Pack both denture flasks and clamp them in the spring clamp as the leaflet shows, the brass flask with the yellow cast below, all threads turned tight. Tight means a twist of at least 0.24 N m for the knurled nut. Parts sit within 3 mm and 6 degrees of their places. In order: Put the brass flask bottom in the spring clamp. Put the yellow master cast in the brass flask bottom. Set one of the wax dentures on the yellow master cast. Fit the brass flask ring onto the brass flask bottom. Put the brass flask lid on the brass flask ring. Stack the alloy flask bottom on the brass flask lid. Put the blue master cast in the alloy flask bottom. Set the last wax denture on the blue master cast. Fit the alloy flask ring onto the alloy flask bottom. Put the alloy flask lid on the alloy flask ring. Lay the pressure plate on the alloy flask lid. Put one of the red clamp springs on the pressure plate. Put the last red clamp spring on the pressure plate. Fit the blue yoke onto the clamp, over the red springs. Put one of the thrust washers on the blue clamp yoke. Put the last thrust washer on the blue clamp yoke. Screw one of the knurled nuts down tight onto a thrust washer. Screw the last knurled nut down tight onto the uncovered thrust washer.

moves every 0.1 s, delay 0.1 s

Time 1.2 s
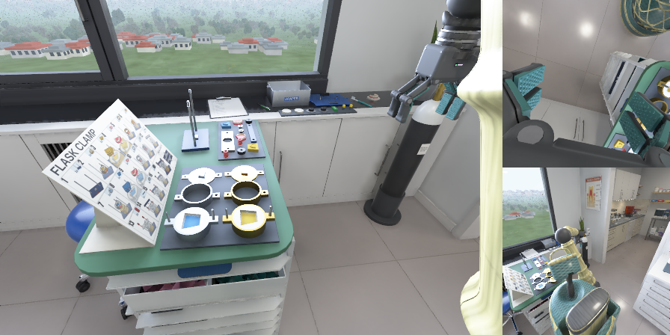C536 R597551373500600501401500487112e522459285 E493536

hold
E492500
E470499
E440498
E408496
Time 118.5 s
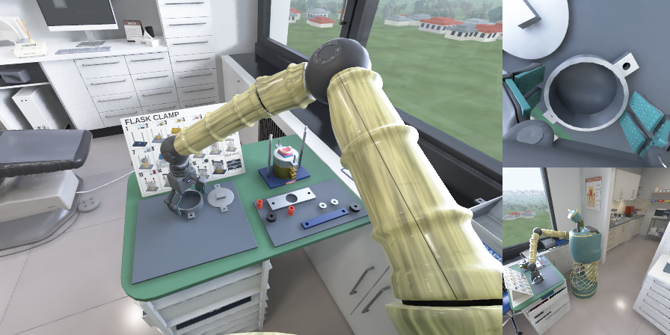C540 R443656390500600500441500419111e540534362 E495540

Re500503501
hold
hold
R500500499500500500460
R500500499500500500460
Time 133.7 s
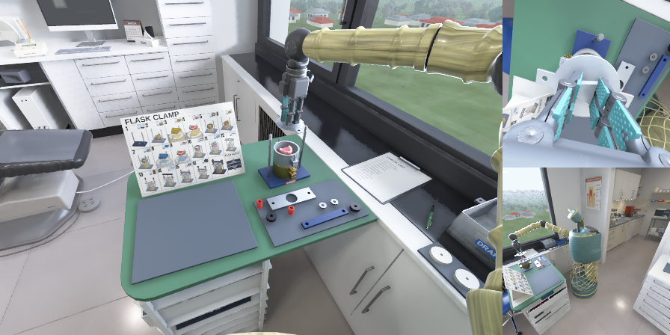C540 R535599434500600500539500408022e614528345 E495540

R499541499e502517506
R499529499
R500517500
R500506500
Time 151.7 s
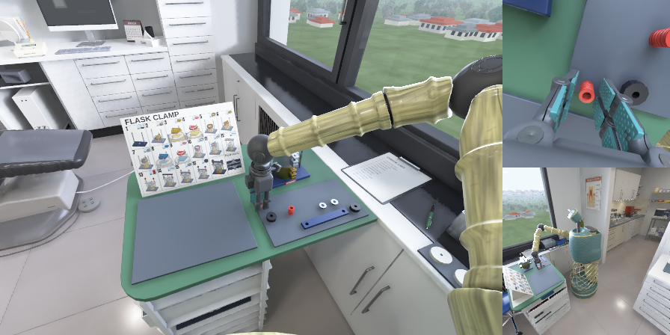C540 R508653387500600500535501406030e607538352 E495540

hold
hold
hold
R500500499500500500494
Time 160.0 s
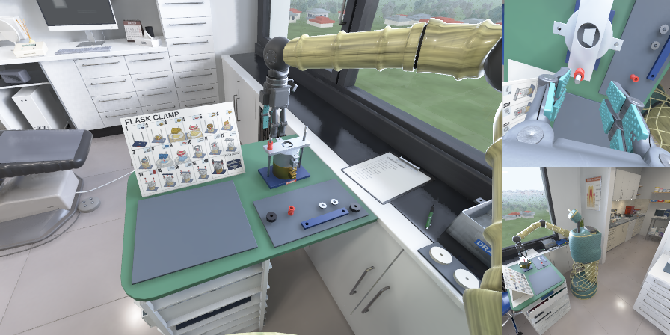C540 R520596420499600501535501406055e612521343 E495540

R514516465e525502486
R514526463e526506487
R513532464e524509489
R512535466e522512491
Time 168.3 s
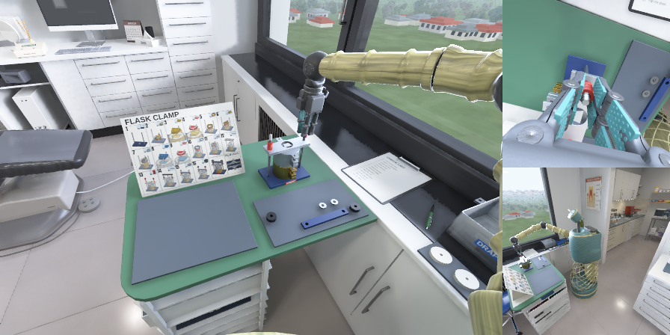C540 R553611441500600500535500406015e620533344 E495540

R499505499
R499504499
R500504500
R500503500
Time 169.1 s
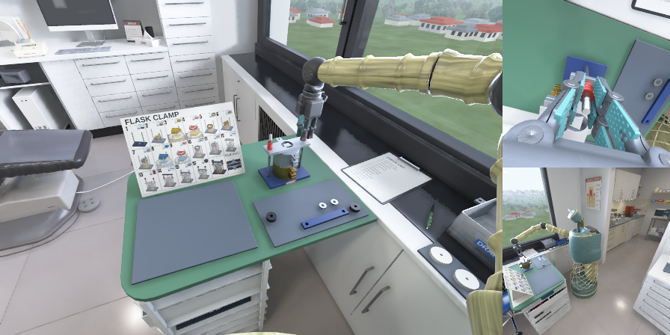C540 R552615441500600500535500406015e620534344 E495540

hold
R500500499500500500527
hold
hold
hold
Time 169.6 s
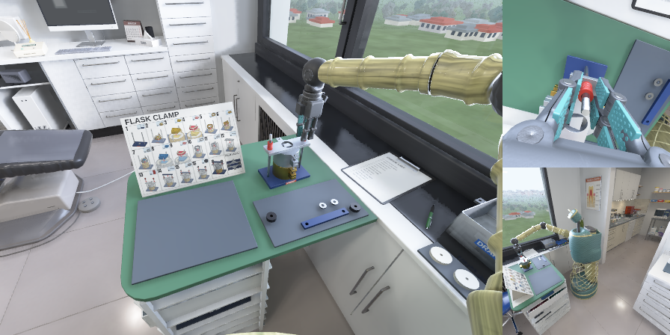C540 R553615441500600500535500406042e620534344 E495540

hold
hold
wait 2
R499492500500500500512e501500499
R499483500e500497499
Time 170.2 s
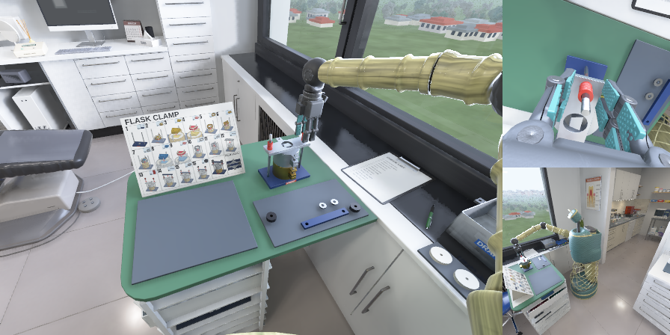C540 R552614441500600500535500406044e620534344 E495540

R500470500e499489496
R500461499e498483494
R500462496e500485493
R501471491e504489492
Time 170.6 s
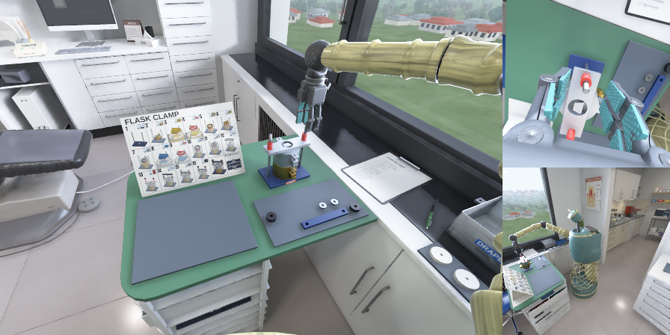C540 R553599440500600500535500406054e620528341 E495540

R504487480e514493487
R506501468e523496482
R507514459e529501479
R508523455e532506478
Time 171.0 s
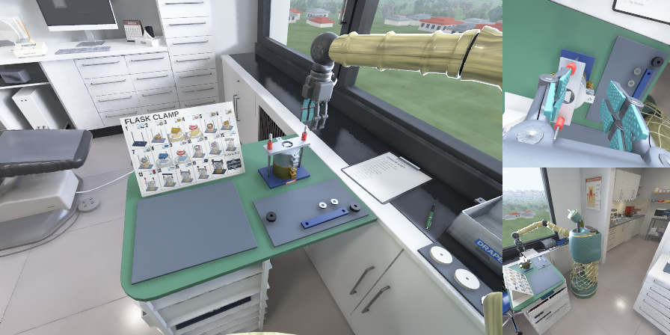C540 R555598427500600501535501406054e629526334 E495540

R508528454e531510479
R508531455e529511479
R507532456e526511480
R507533456e524512481
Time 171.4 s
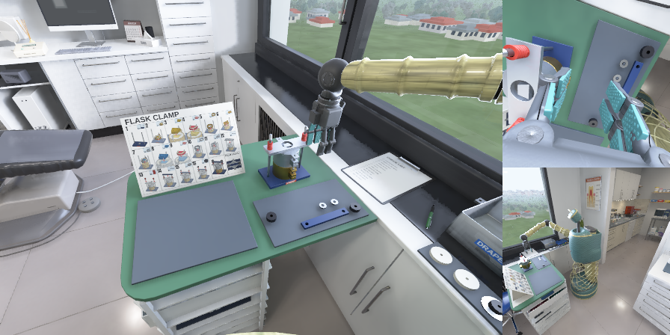C540 R559614405500600501535501406054e642531324 E495540

R507533458e523514482
R507535459e522516483
R507535460e520516484
R506535460e519516484
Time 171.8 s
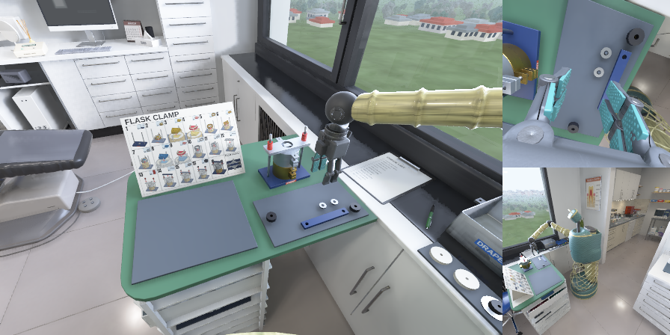C540 R562628389500600501535501406054e652538316 E495540

R506533463e517518486
R505531467
R503524477
R502516487
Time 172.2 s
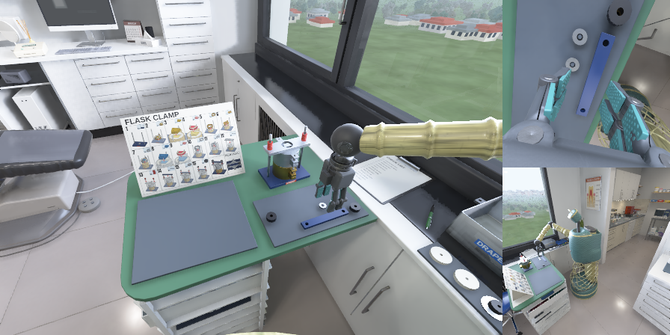C540 R564641375500600500535500406054e658544312 E495540

R500507494
hold
hold
hold
hold
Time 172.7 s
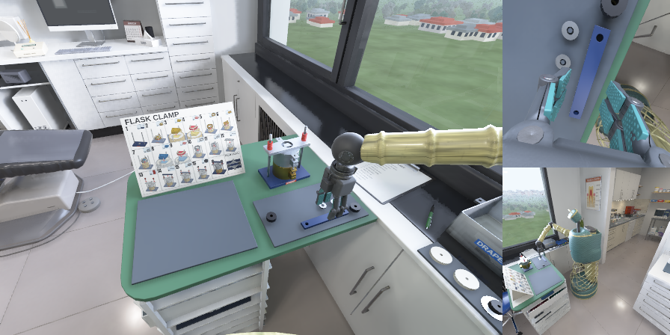C540 R564643373500600500535500406054e659545311 E495540

R500506500500499500481
R500513500
R499522500
R499527500
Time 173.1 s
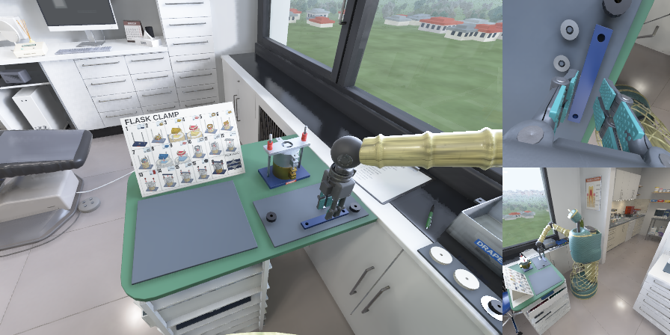C540 R564650374500600500536500407035e658546313 E495540

R500521499e499510505
R499512499
R499505499
hold
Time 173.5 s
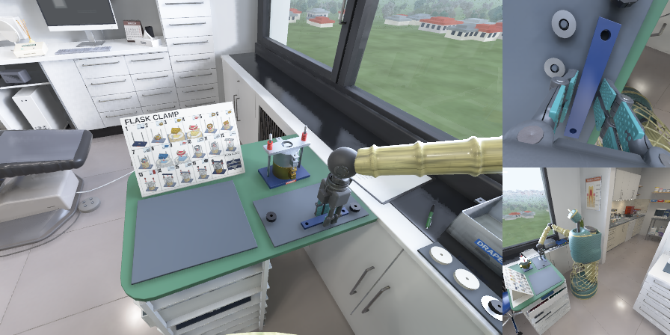C540 R564655374500600500536500407035e657549315 E495540

R500500500
hold
R500500500501500500464
hold
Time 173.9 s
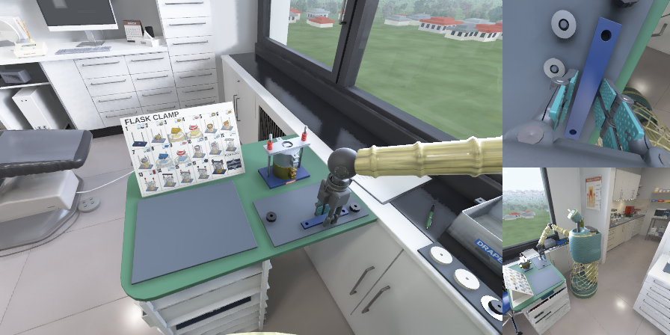C540 R564655374500600501536501407031e657549315 E495540

hold
hold
hold
hold
R499493500
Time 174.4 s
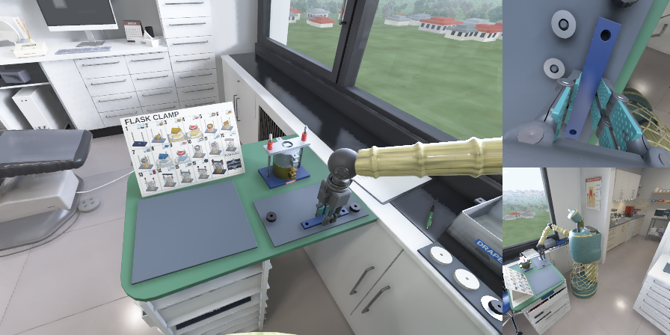C540 R564655374500600501536501407025e657549315 E495540

R499486500
R499475502
R497467505
R492462513e494486502
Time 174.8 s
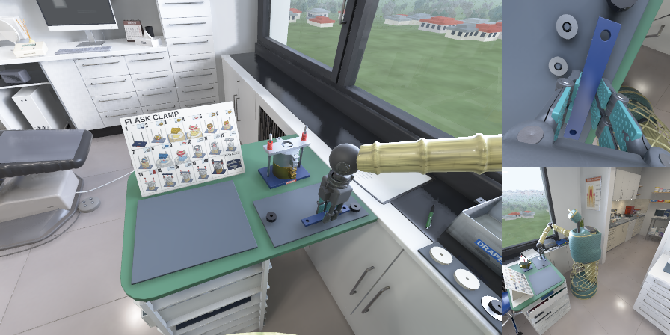C540 R564646375499600501536501407025e658545313 E495540

R488460523e489485509
R485461529e482482515
R484462532e479481517
R483464533500499500500e478482518
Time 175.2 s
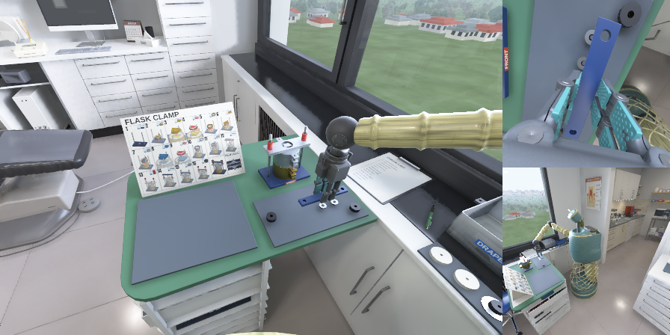C540 R559631385500600500536501407025e651537318 E495540

R482464535500499500500e476483519
R482466536e474484520
R481467537501499500500e474485519
R481467537e473486519
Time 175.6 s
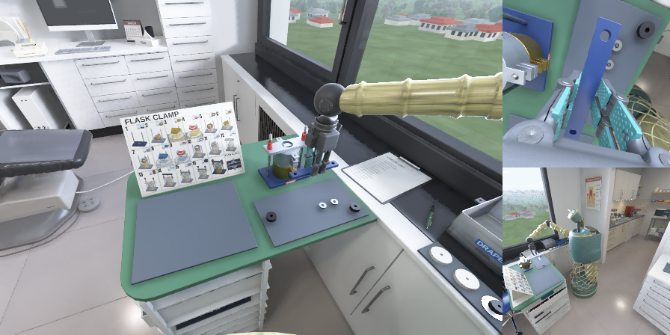C540 R551616400500600500537500407025e640530327 E495540

R481468537e471487520
R481470538500499500500e469488520
R480472539e467491521
R480476538e467493521
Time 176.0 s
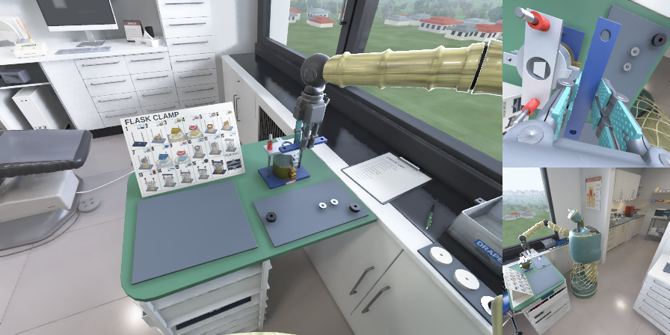C540 R543602418499600499539500408025e626525336 E495540

R481479536e468495520
R485489529e474499516
R490501519e483503511
R496508510e492504507
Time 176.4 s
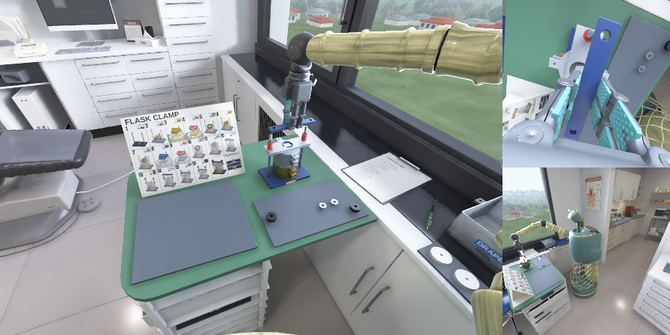C540 R536596432499600499539500408025e614525343 E495540

R499510503501499500500e499504503
R500506499
hold
hold
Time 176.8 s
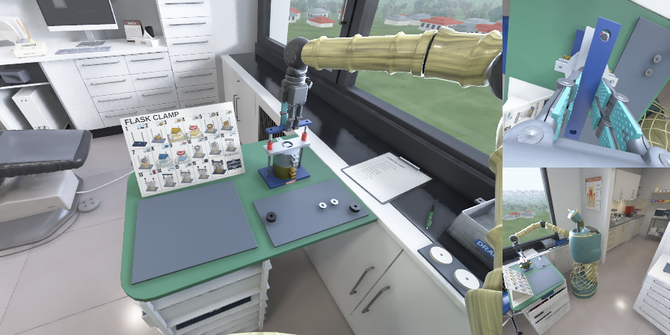C540 R535600433499600500540500408025e614526344 E495540

hold
hold
R500500499500501500500
R500501499
R499502499
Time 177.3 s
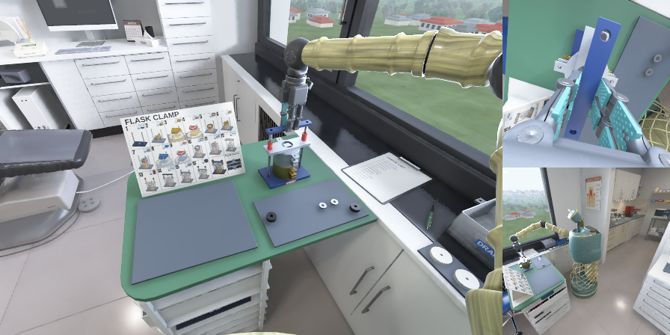C540 R535600433499600500539500408025e614526344 E495540

R499503499
R499503499
R500504500
R500504500
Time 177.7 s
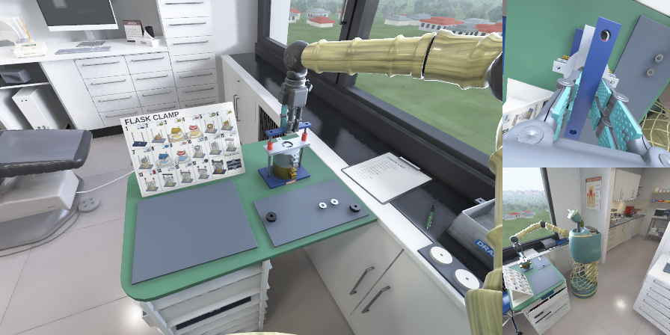C540 R535602433499600500539500408025e614527344 E495540

R499504499
R499503499
R499503500
R500504500
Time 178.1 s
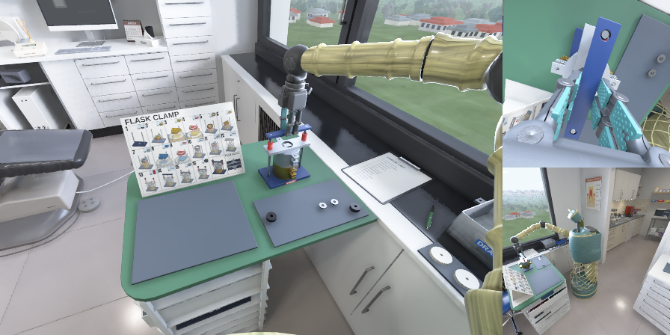C540 R535605433499600500539500408025e614528345 E495540

R500504499
R500503499
R499503500
R499503500
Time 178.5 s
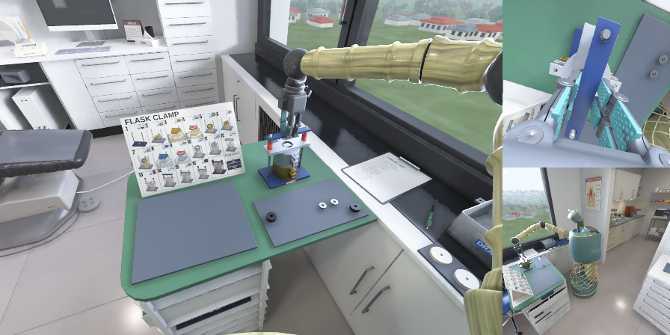C540 R535607433499600500539500408025e614529345 E495540

hold
R500500499
R500501499
R499502499
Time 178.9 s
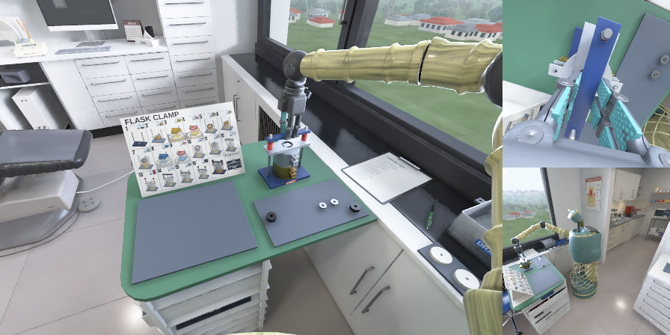C540 R535609433499600500539501408025e614529345 E495540

R499502500e501504501
R500501500
R500501499
R499501499
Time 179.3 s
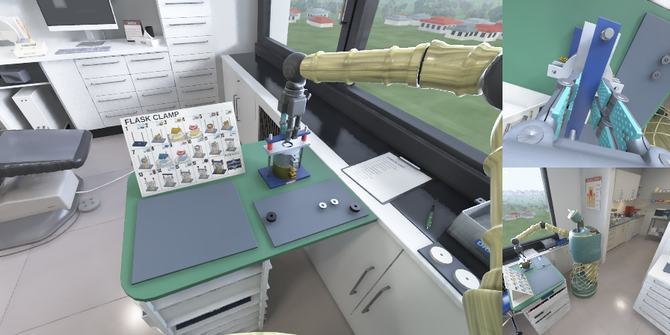C540 R535610433499600500539500408025e614530345 E495540

hold
hold
hold
R500500500500500500529
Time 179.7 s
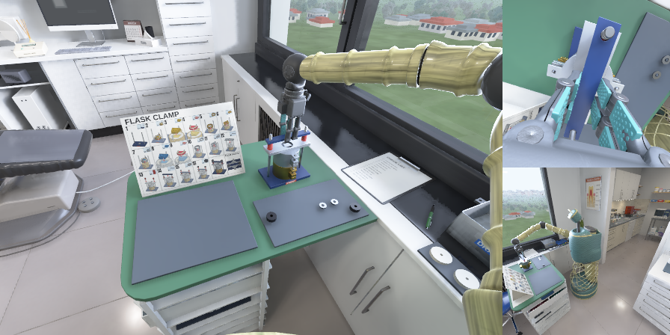C540 R535610433500600500539500408025e614530346 E495540

hold
hold
hold
hold
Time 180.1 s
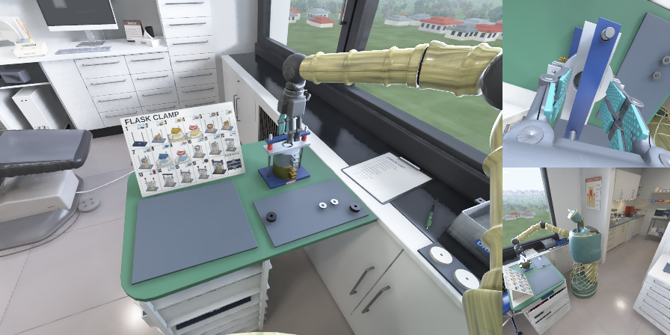C540 R535610433500600500539500408055e614530346 E495540

R499500499
hold
hold
hold
R500493500
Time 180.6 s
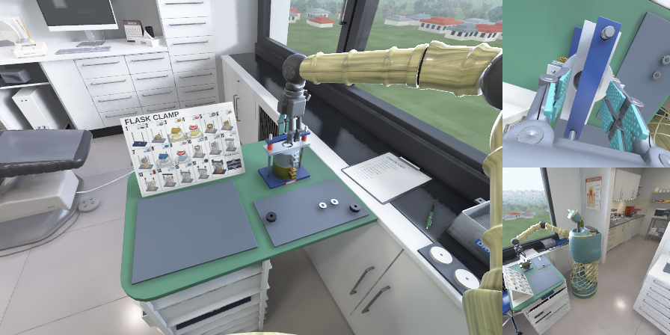C540 R535610433500600500539500408055e614530346 E495540

R500486499
R501479496
R504477492e507492492
R511486483e517495487
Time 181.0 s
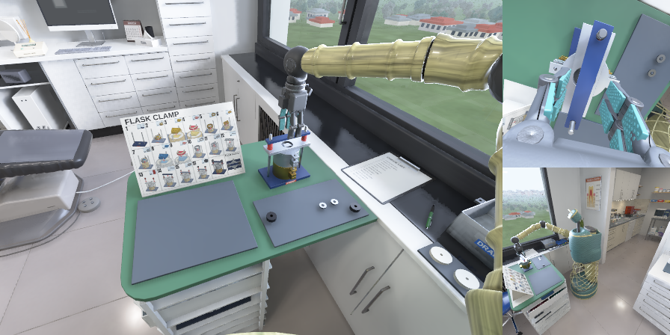C540 R536602432500600501539501408055e616527343 E495540

R518500473e527498482
R523513466500501500500e533503479
R524521462e535507478
R524528462499501500500e534510478
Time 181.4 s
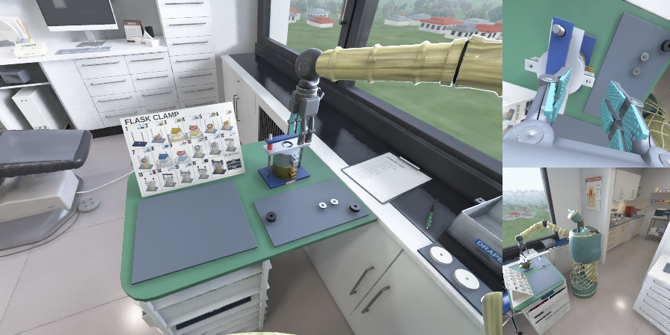C540 R545607417500600501538501407055e630528334 E495540

R523529464499501500500e531512479
R522531464499501500500e530514479
R522533465e529514479
R521534467500501500500e526516481
